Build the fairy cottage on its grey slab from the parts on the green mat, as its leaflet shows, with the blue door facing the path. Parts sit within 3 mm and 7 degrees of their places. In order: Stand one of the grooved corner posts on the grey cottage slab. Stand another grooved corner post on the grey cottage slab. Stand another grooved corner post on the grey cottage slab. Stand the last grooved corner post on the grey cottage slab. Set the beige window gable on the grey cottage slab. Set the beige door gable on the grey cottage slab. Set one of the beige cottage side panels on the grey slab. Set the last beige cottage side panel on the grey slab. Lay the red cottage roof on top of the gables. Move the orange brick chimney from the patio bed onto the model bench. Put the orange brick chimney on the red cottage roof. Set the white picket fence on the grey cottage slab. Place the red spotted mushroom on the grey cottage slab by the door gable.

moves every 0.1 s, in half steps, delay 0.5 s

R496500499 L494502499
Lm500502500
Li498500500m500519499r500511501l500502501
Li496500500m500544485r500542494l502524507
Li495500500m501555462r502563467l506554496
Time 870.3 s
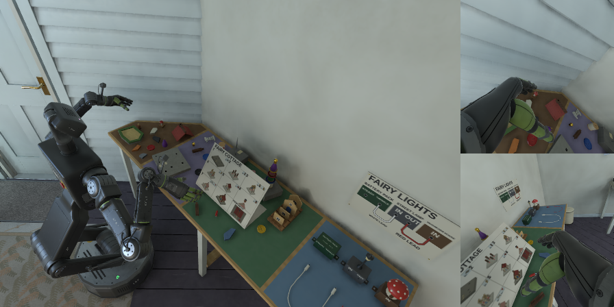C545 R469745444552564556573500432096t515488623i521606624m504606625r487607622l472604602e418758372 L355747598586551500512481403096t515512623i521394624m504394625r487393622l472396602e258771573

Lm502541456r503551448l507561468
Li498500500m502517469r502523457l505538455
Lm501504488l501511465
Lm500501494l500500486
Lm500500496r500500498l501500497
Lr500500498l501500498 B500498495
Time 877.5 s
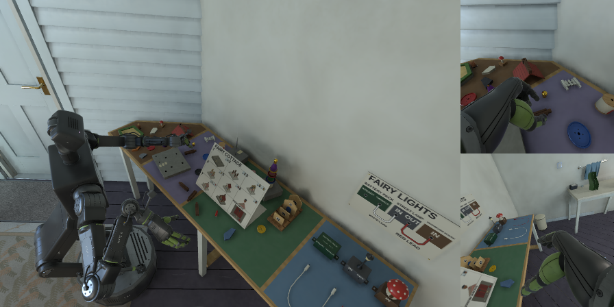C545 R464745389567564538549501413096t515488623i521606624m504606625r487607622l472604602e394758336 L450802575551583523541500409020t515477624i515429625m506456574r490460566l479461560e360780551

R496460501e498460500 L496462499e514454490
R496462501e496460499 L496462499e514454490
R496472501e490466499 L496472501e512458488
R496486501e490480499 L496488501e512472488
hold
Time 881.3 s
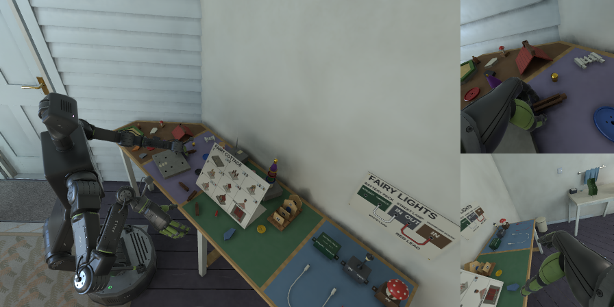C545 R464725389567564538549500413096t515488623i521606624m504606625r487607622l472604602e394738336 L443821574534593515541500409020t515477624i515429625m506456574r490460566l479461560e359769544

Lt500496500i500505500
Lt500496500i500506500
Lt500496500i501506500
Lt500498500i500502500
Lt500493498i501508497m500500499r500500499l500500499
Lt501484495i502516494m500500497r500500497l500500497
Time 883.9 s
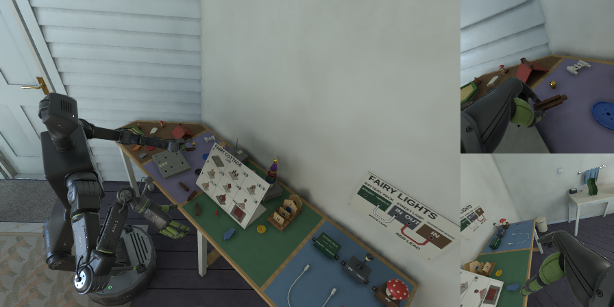C545 R464725389567564538549500413096t515488623i521606624m504606625r487607622l472604602e394738336 L442812573529593523521518404004t515467624i516441625m507455563r490458556l478459551e355768548

L487484492532540517500
L487484494532540519500
L487484494532540519500e484476528
L485486494532540517500e484472528
L485490494530540516500
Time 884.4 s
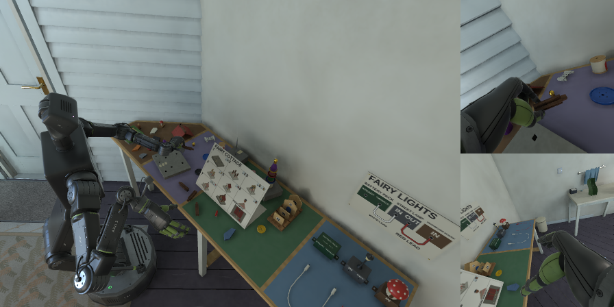C545 R464725389567564538549500413096t515488623i521606624m504606625r487607622l472604602e394738336 L439806572526588540481546413004t515467624i516440625m507455563r490458556l478458551e348766557

L484490496530540516500
L484492496532540517500
L484492496532540517500
L484494496532540519500
L484494496532540519500e483466522
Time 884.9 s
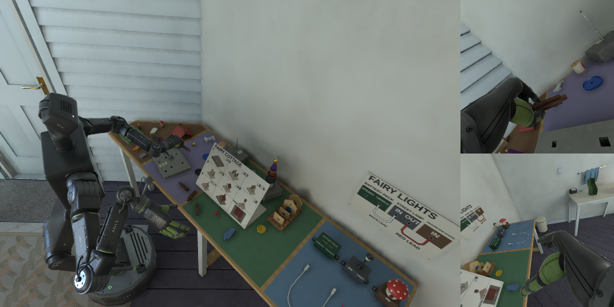C545 R464725389567564538549500413096t515488623i521606624m504606625r487607622l472604602e394738336 L436801571530578555444561444004t515467624i516440625m507455563r490458556l478458551e339760565

L484494496532542517500e483462522
L484496496532542517500
L484500496530540516500
L484500498530540516500
L484500498532540517500
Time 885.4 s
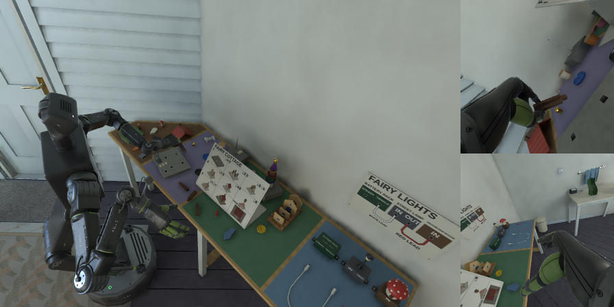C545 R464725389567564538549500413096t515488623i521606624m504606625r487607622l472604602e394738336 L433798570540566563420559489004t515467624i516440625m507455563r490458556l478458551e330753573

L484502498532540519500
L484504498532540519500
L484504500532540517500e493468509
L484504500532540517500e499468508
L486506498528538516500e501472506
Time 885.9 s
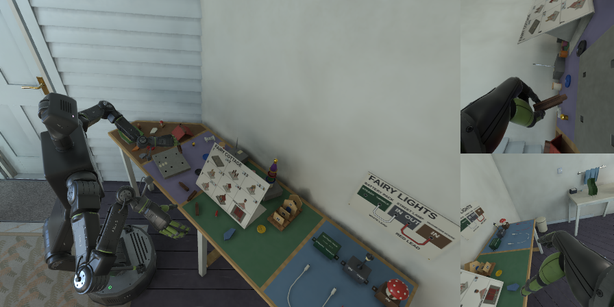C545 R464725389567564538549500413096t515488623i521606624m504606625r487607622l472604602e394738336 L430796569555555563417542536004t515467624i516440625m507455563r490458556l478458551e322744578

L486506500524534516500
L490506501521526511500
L492506503513518508500
L494504501507510505500
hold
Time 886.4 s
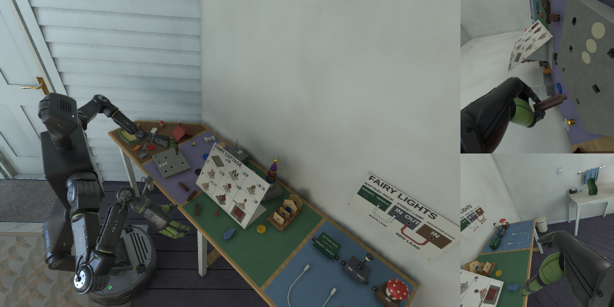C545 R464725389567564538549500413096t515488623i521606624m504606625r487607622l472604602e394738336 L427797567569547555433512573004t515467624i516440625m507455563r490458556l478458551e316736581

hold
hold
hold
hold
hold
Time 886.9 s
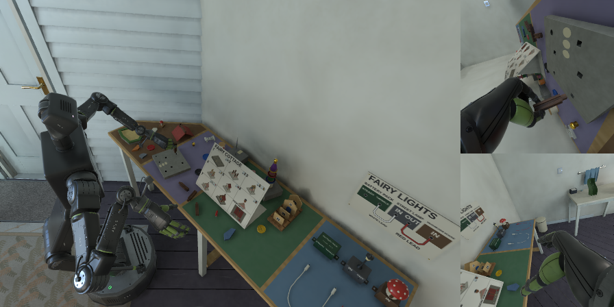C545 R464725389567564538549500413096t515488623i521606624m504606625r487607622l472604602e394738336 L425797567574546549447495585004t515467624i516440625m507455563r490458556l478458551e314732582

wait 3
L497504504
hold
hold
L498502502
hold
hold
L497506504
L499510504500498502500
L501516506500496502500
L503518508499494504500
L503516507499494504500
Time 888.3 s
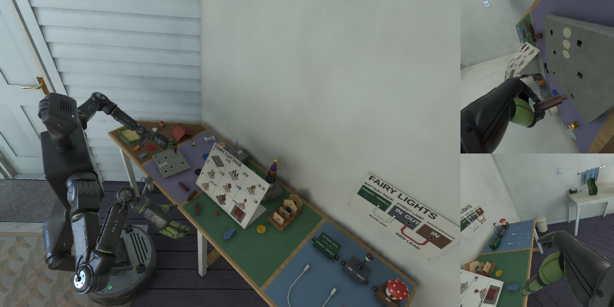C545 R464725389567564538549500413096t515488623i521606624m504606625r487607622l472604602e394738336 L426797567574546549447496585004t515467624i516440625m507455563r490458556l478458551e314732582

L501510504
L497508504
hold
hold
hold
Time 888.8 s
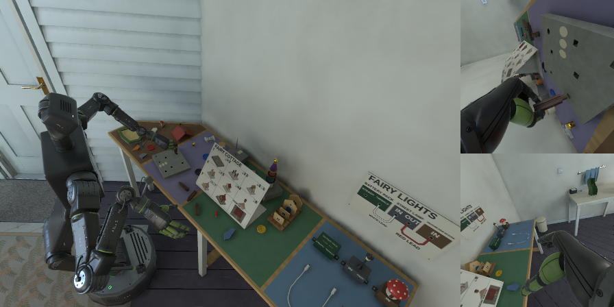C545 R464725389567564538549500413096t515488623i521606624m504606625r487607622l472604602e394738336 L426800568572548551445495583004t515467624i516440625m507455563r490458556l478458551e317732582

hold
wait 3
L496502501500498502500
L498504502
L502504500
L502506500
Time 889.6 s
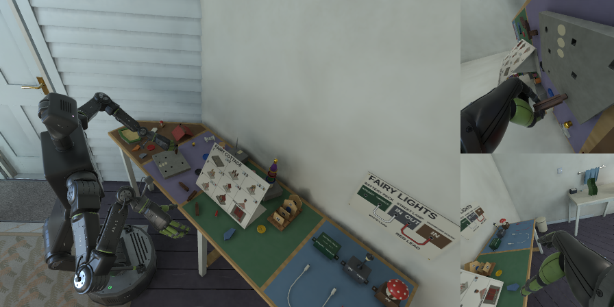C545 R464725389567564538549500413096t515488623i521606624m504606625r487607622l472604602e394738336 L427801568571548552444494582004t515467624i516440625m507455563r490458556l478458551e318732581

L502506502
L501506504
hold
L498506502
L496508501501500496500
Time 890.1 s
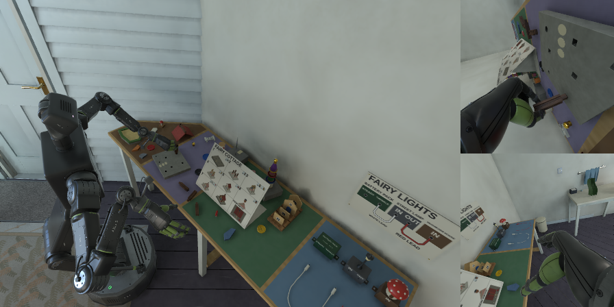C545 R464725389567564538549500413096t515488623i521606624m504606625r487607622l472604602e394738336 L427802568570549552443493582004t515467624i516440625m507455563r490458556l478458551e319731581

L494510501501500494500
L492512501501500494500
R496500501 L498502502500500502500
hold
hold
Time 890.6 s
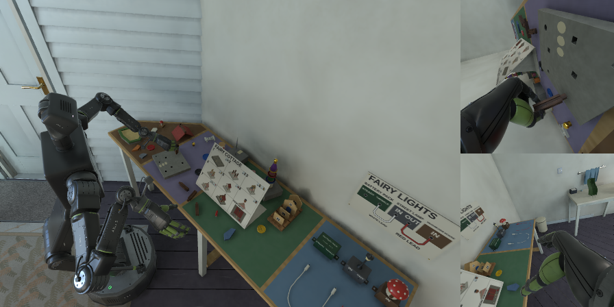C545 R464725389567564538549500413096t515488623i521606624m504606625r487607622l472604602e394738336 L428802568570549552443494582004t515467624i516440625m507455563r490458556l478458551e320732581

hold
hold
hold
L498502502498500498500
L496506501499500496500
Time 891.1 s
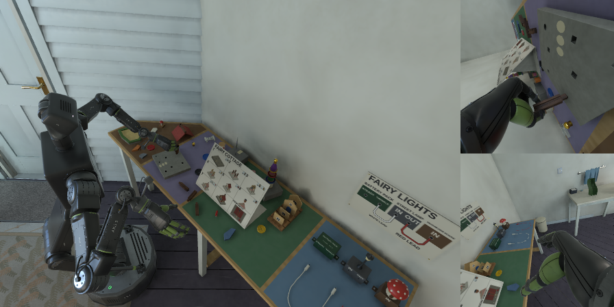C545 R464725389567564538549500413096t515488623i521606624m504606625r487607622l472604602e394738336 L428802568570548553443494582004t515467624i516440625m507455563r490458556l478458551e320733581

L492510503501500494500
L492510503501500492500
L494510501501500494500
L494510501501500494500
L494510501501500492500
L492510501501500492500
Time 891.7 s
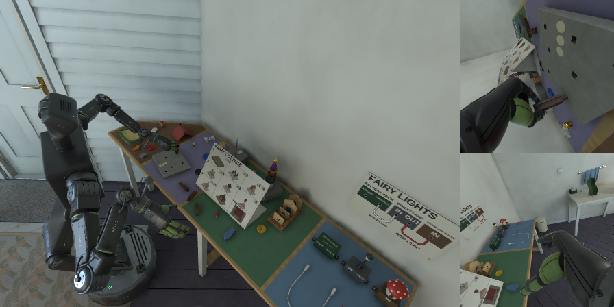C545 R464725389567564538549500413096t515488623i521606624m504606625r487607622l472604602e394738336 L428803568571547552443495582004t515467624i516440625m507455563r490458556l478458551e319735581

L494510501
L496510501
L498508502
L498510502
L498512502
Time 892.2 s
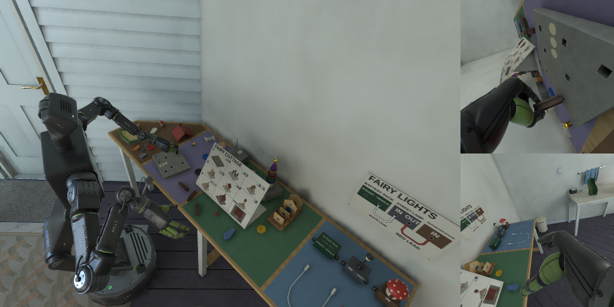C545 R464725389567564538549500413096t515488623i521606624m504606625r487607622l472604602e394738336 L427805568573542553442497582004t515467624i516440625m507455563r490458556l478458551e316740580

Lt505479492r500499500l500500499
L496502501500500500500
hold
hold
hold
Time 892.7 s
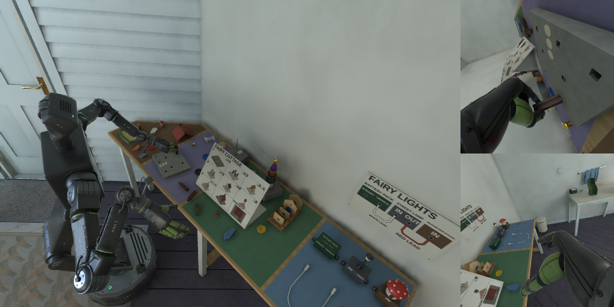C545 R464725389567564538549501413096t515488623i521606624m504606625r487607622l472604602e394738336 L427806568574540553442498582004t515467624i516440625m507455563r490458556l478458551e315742579

hold
hold
R496500501 Lt502488496i502511496
Lt500499500i500501500
Lt500502500i500498500
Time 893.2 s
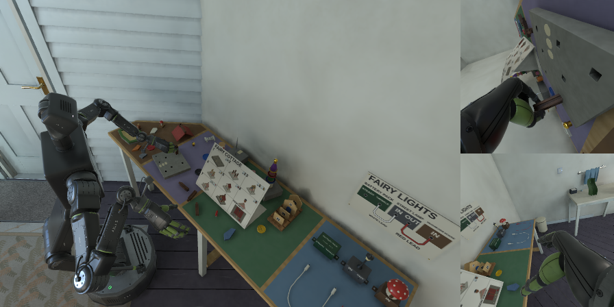C545 R465725389567564538549500413096t515488623i521606624m504606625r487607622l472604602e394738336 L427805568574540553442498582004t516467624i516440625m507455563r490457556l478458551e315742579

Lt500503500i499496500
hold
hold
Lt500501500m500500502r500502502l500501501
Lm500500504r500501504l501502505
Lt500503500i500497500m500501504r500503505l501501504
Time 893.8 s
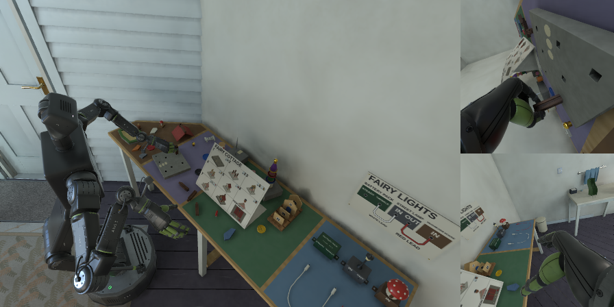C545 R464725389567564538549500413096t515488623i521606624m504606625r487607622l472604602e394738336 L427806568574540553442498582007t515469624i516439626m507455563r490457556l478458551e315742579

Lm500501507r500501506l500500505
Lm500500505l501501504
Lr500499503l501501504
Lt500502500i500499500m499500502r500500502
Lm499500502r500500502
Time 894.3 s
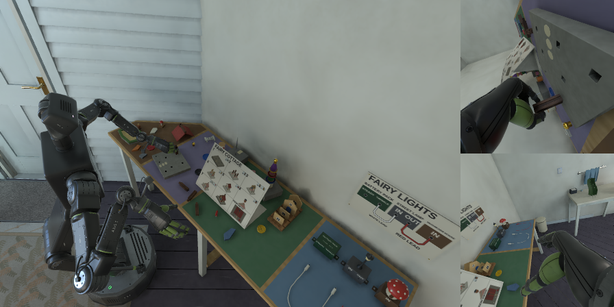C545 R464725389567564538549500413096t515488623i521606624m504606625r487607622l472604602e394738336 L427806568574540553442498582010t515471624i515435625m507455565r490459558l478460552e315742579

Li500499500l500500501
L496500501m500500502
L496492501
L497480504
L493466505496498499500
L487452508490494499500
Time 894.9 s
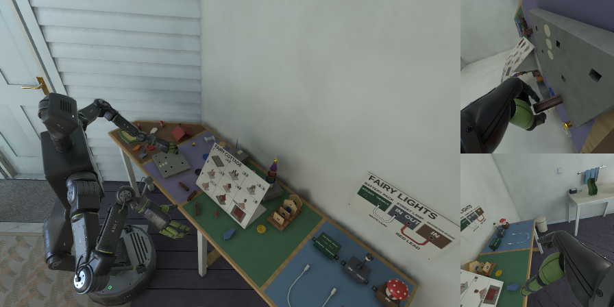C545 R464725389567564538549500413096t515488623i521606624m504606625r487607622l472604602e394738336 L427806568574540553442498582016t515475624i515432626m506456573r490460566l479461559e315742579

L478438513482490495500t500498500i500503499
L467428519473484492500t501492499i501509498m500500498r500500499l500500499
L458426524465478489500t500499500i500502500m500500501r500501500l501500500
L452426527460476486500t501493499i501507499m500500499r500500499l500500499
L447428531456474485500t499501500i499498500m500500501r500500501l501500500e444470496
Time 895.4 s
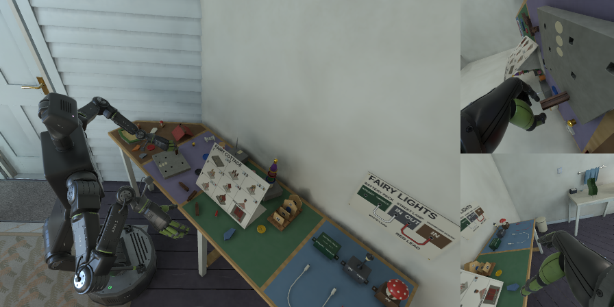C545 R464725389567564538549500413096t515488623i521606624m504606625r487607622l472604602e394738336 L426800568574541553442500581016t515475624i515431626m506456574r490460566l479461560e314739580

L447432533454472485500t500493498i500506498m500500499r500500499l500500499e451472493
L447436531454472483500t499501501i499498501m500500501r500500501l500500501e451472491
L447442531456472485500t501494499i501506499m500500499r500500499l500500499e451478487
L447444533456472485500t501488497i502512497m500500497r500500497l501500498
L445448532456472485500t500499500i500501500m500500501r500500501l501500500
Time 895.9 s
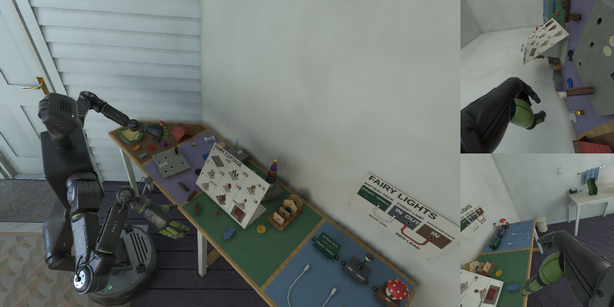C545 R464725389567564538549500413096t515488623i521606624m504606625r487607622l472604602e394738336 L416780574568551553429528565007t516469624i516438624m506456573r490460565l479461559e299731581

L445450530456472485500t499507502i498493502l500500501
L445454530456472485500i498491503r500500502
L445458532456472485500l500500501
L445460532456472485500
L445464532456472485500
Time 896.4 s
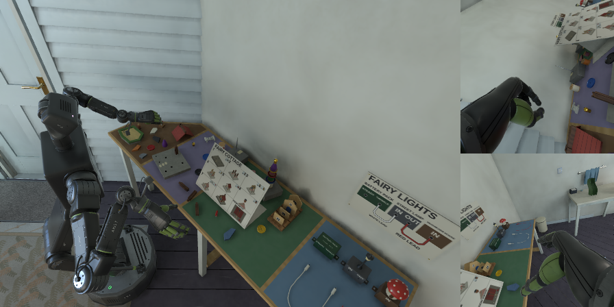C545 R464725389567564538549501413096t515488623i521606624m504606625r487607622l472604602e393738336 L403763581563563546423558526000t516460622i517446622m506456572r490460564l479461558e282723577

L445468532456472485500
L447474531458474486500e471496478
L454480526463478489500
L463486521471482492500
L474492514479488493500
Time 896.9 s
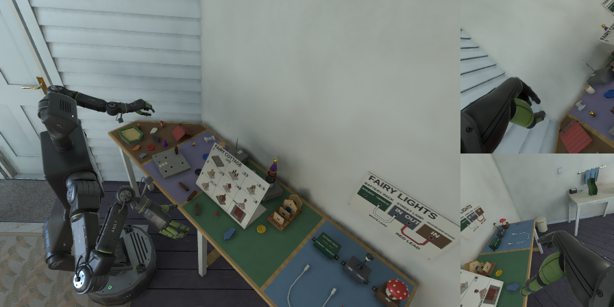C545 R464725389567564538549501413096t515488623i521606624m504606625r487607622l472604602e393738336 L389750589561572534431569479008t515470624i515437626m506456574r490460566l479461560e267717569

L484496510488492496500
L491500505
hold
hold
hold
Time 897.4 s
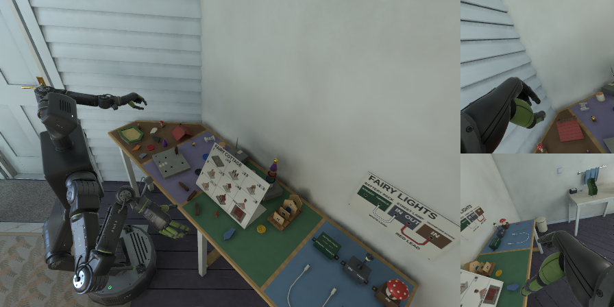C545 R464725389567564538549500413096t515488623i521606624m504606625r487607622l472604602e394738336 L377744595563574522447562443008t515470624i515437626m506456574r490460566l479461560e257714561

Ri499500500m500495500r500499500
Ri497500500m500471496r500482501l500495503
Ri495500500m501447477r501452490l503467506
Ri495500500m502448460r502438461l507440489 L496502501498500498500
Rm502469456r502457449l507443460
Rr501483462l502471455 L496504501500500500500
Rm500499489r501498481l500496471
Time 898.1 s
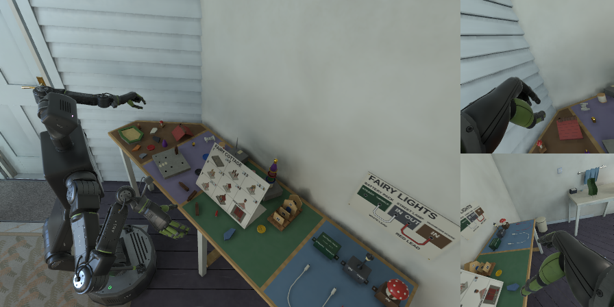C545 R464725389567564538549500413096t515488623i521606624m504605625r487606622l472604602e394738336 L376743596563574521449561440008t515470624i515437626m506456574r490460566l479461560e256713560

Rm500500496l500502489
Rr500500495l501500496
Rm500499499r500500498
hold
hold
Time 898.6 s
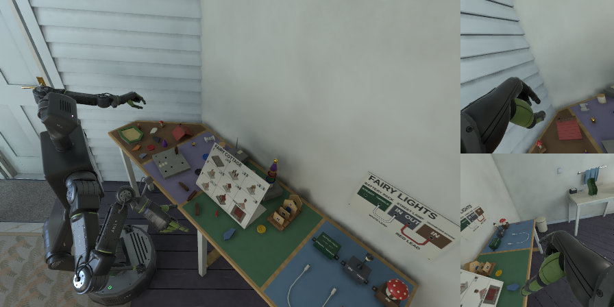C545 R464725389567564538549501413072t515488623i515605624m506544578r490541574l478537571e394738336 L376743596564574521449561439008t515470624i515437626m506456574r490460566l479461560e256713560

hold
R496494499499496504500t500503501i500497501
R496486499499490508500t500505502i500490502
R496486501498480512500t500511501
R493492505498470516500t500513501i500487501
R492514511497460518500t500511500i500489500
R491538519499456518500t500510500i500490500
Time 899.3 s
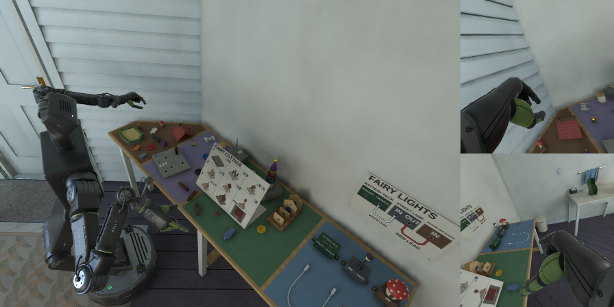C545 R464725389567564538549500413072t515488623i515605624m506543574r490540566l479539560e394738336 L376743596564574521449561440008t515470624i515437626m506456574r490460566l479461560e256713560

R490568529500456516500t500510500i500490500
R491590537500458512500t500511500i500489500e456544500
R492606543503462508500t500510500i500489500e449544503
R493612548503466505500t500509500i500495500e453542505
R497612550502470500500t500504500i500497500e461534506
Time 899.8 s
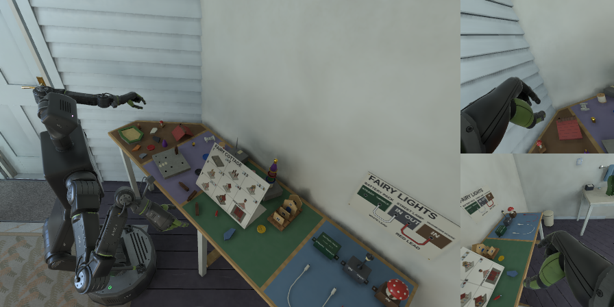C545 R463724390548572549567506426049t515502625i515589626m506543574r490540566l479539560e394740337 L376743596564574521449561440008t515470624i515437626m506456574r490460566l479461560e256713560

R498612552502472498500t500508498i501487497m500500499r500500499l500500499e471526506
R500610557505472497500t500503500i500496500m500501500r500501500e483518508 L498502502
R503608561505474497500t501512498i501488498m500500499r500501499
R507606564503476494500t502524493i503479493m500500497r500500497l501500497
R508604568503476492500t499499500i499504500m500500501r500500501l501500500
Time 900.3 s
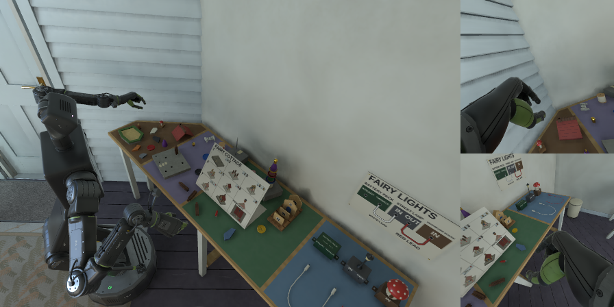C545 R461748401519576563588515455027t515517625i515574626m506543574r490540566l479539560e382752337 L376743596564574521449561440008t515470624i515437626m506456574r490460566l479461560e256713560

R512600570503476490500r500500501l500500501
R515596575503476490500
R521590580501476490500t500494501
R524584584502478488500
R525570580502480488500
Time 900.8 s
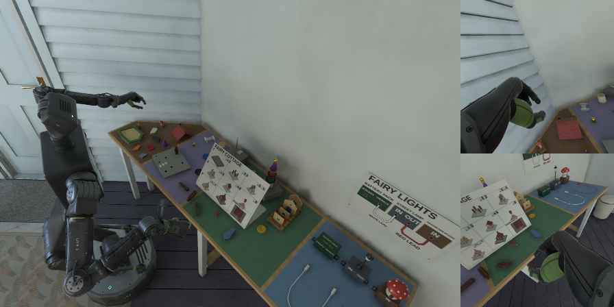C545 R462777416503573568597514480004t516532622i517559623m506543573r490540565l479539559e378758339 L376743596563574521449561439008t515470624i515437626m506456574r490460566l479461560e256714560

R522556570502482488500
R517536549501488490500
R512522532501494494500
R504510517500496498500
hold
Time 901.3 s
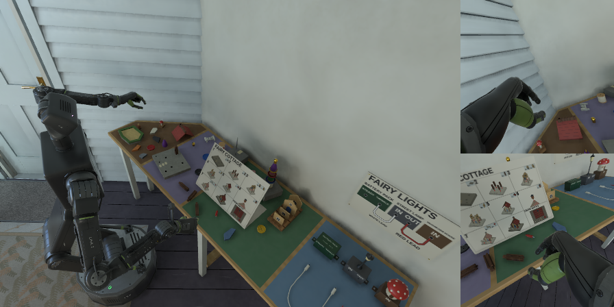C545 R467802437493571570600506503019t515523624i515571625m506544575r490540566l478539559e390766348 L377743596563574521449561440008t515470624i515437626m506456574r490460566l479461560e256713560

hold
hold
hold
hold
hold
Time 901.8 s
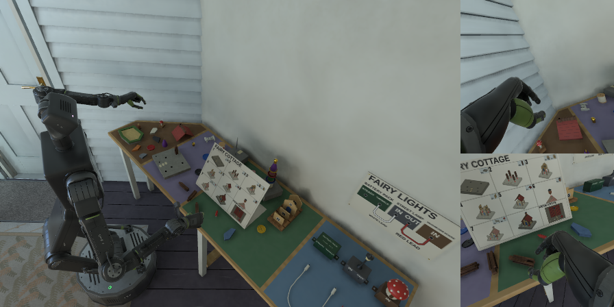C545 R471811449490571570599500514019t515523624i515571625m506544575r490540566l478539559e397772358 L376743596564574521449561440008t515470624i515437626m506456574r490460566l479461560e256713560

hold
hold
R493500503
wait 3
R499504508
R500512516
R502522527
R502532531500502498500
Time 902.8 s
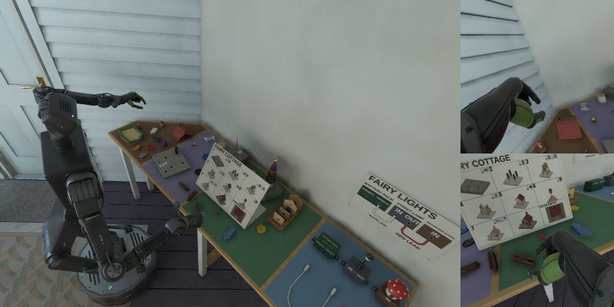C545 R471811449490571570599500514019t515523624i515571625m506544575r490540566l478539559e397772358 L376743596564574521449561440008t515470624i515437626m506456574r490460566l479461560e256714560

R500534526
R495534520
R496522512
R495512505
R495506503
hold
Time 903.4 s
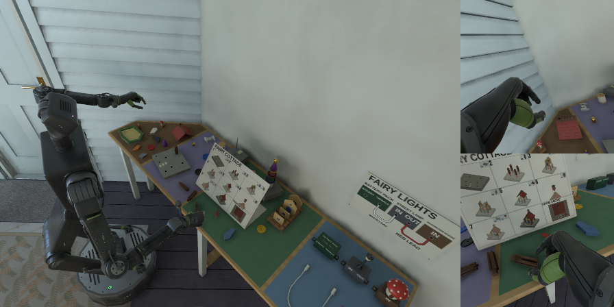C545 R472815453491571570599500513019t515523624i515571625m506544575r490540566l478539559e397776363 L377743596563574521449561440008t515470624i515437626m506456574r490460566l479461560e256713560

hold
Rt500504500i500496500
hold
Rt499504500
Rt499504500i500496500
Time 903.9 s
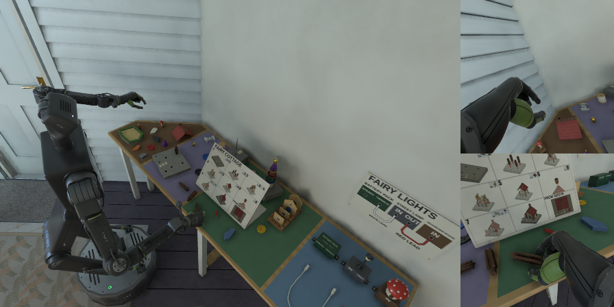C545 R472821456491571570599499513019t515523624i515571625m506544575r490540566l478539559e396779366 L376743596564574521449561440008t515470624i515437626m506456574r490460566l479461560e256713560

Rt499504500
Rt499504500i500496500
Rt499504500i500496500
Rt499504500i500496500
Rt499505500i500495500
Rt498505500i500495500
Rt498506500i500495500
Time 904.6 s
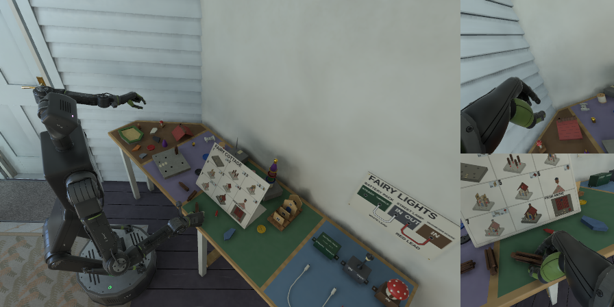C545 R472821456491571570599500513012t516527624i515566625m506544574r490540566l478539559e396779366 L376743596564574521449561440008t515470624i515437626m506456574r490460566l479461560e256714560

Rt499508497i501492497m500500499
Rt501516494i503485494m500500497r500500497l501500498
Rt501522491i504479491
Ri503481492m500500497r500500497l501501497
Rt500515495i502487495m500500497r500500497
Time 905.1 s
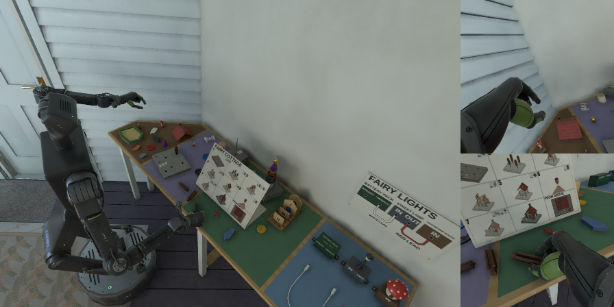C545 R472821456491571570599499513006t516531625i515561626m506544574r490540566l478539559e396779366 L376743596564574521449561440008t515470624i515437626m506456574r490460566l479461560e256714560

Rt499509497i501492497m500500497l501500498
Rm500500497r500500497l500500498
Rm500500497l500500498
Rm500500497r500500497l500500498
R496496501
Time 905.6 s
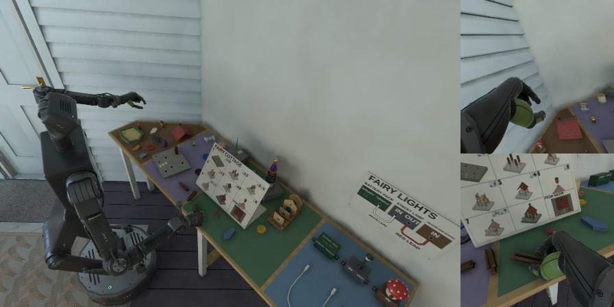C545 R472821456491571570599500513003t517533624i516559625m506544572r490540563l479539557e396779366 L376743596564574521449561440008t515470624i515437626m506456574r490460566l479461560e256714560

R496488501500498500500m500500497r500501498l500501498
R493474509497494495500
R487464518494490489500
R480454529491482480500t501509498m500501498r499501499l500501499
R474448541488472474500
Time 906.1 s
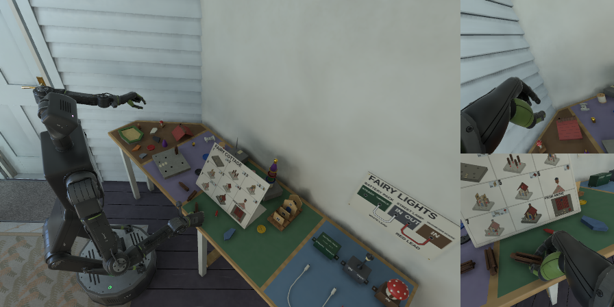C545 R472821456491571570599499513004t516533624i516560625m506544566r490540559l479540554e396779366 L376743596564574521449561440008t515470624i515437626m506456574r490460566l479461560e256714560

R470448552486466470500
R467452560483462465500r500501499
R464456566481462463500
R464460568483462463500
R464464570483460463500
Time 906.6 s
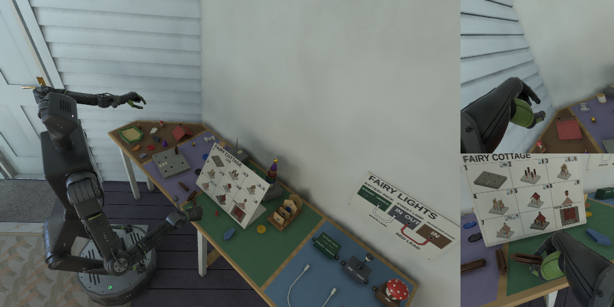C545 R469812460492575565597490523005t516533624i516560625m506545563r490542557l478541552e398778366 L376743596564574521449561440008t515470624i515437626m506456574r490460566l479461560e256713560

R466470570481460463500t501510497i501490497
R465472574483460465500t501509497i501491497
R467478574483462465500
R467482576483462463500t502511497i502489497
R466484580483460463500t501509498i501491498
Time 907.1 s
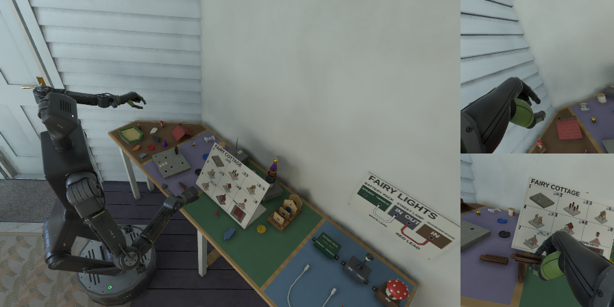C545 R461801476498586550576468557005t516533624i516560625m506545563r490542556l478542551e407775370 L377743596564574521449561440008t515470624i515437626m506456574r490460566l479461560e256714560

R468488580481462463500t501510497i501490497
R468492582481462463500t501512496i502488496
R466496584483462463500t501514496i502486495
R465498586483462465500t502516495i503484494
R467502588481462465500t502518494i503482493
